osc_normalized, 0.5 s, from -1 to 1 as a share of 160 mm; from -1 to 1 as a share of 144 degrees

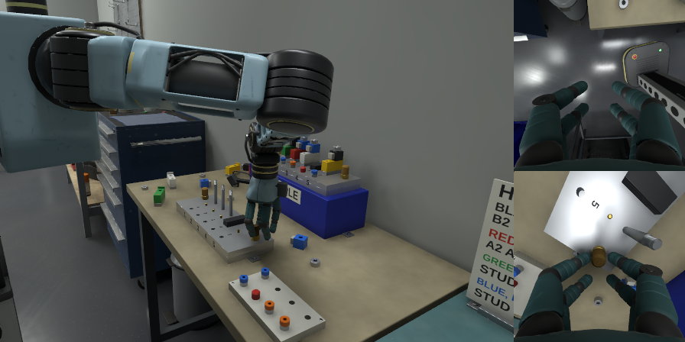R 422 -213 910, 0 0 -100, 90 44 0, 22, tips 18 -19 131, 19 19 131, -19 18 131, -19 -18 131. L 246 450 1030, 0 0 -100, -25 -97 0, 32, tips 19 24 131, 19 -24 131, -19 -24 131, -19 24 131. Base. Camera -93 -752 1288, 64 71 -30, 74 -67 2

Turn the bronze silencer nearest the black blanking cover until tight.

[0.003, 0.001, 0.003, 0.001, -0.001, 0.011, 0.61, 0.000, 0.000, 0.000, 0.000, 0.000, 0.000, 0.000, 0.000, 0.000, 0.000, 0.000, 0.000, 0.000, 0.000, 0.000, 0.000, 0.000, 0.000, 0.43, 0.000, 0.000, 0.000, 0.000, 0.000, 0.000, 0.000, 0.000, 0.000, 0.000, 0.000, 0.000, 0.000, 0.000, 0.000]
